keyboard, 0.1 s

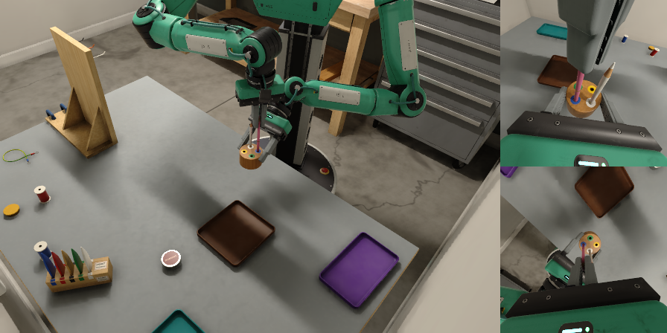R 39 600 765, 1 100 0, -96 2 -27, 6. L 26 704 763, -52 55 -66, -78 1 62, 64. Base. Camera 1618, 2 71 71, 100 -3 0

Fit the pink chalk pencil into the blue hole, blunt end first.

R> f2 x6 L> x10
